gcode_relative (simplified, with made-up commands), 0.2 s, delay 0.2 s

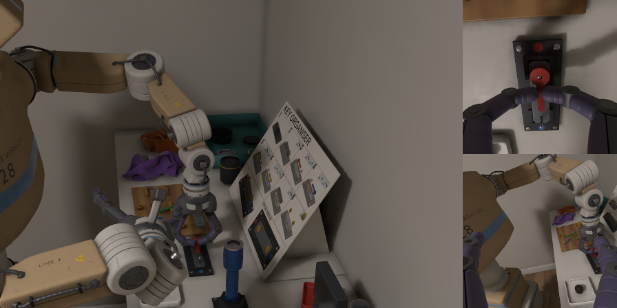R 384 -162 1132, -29 95 -7, 91 26 -33, 126, tips 0 -74 146, 0 74 147. L 456 134 845, 0 0 -100, 97 25 0, 3, tips 0 10 130, 0 -9 131. Base. Camera 587 -1134 1716, -4 90 -44, 100 6 3

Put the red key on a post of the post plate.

T2 G91 G1 X0.0 Y-0.2 Z-4.8 A0.0 B0.0 C0.0 S0.0
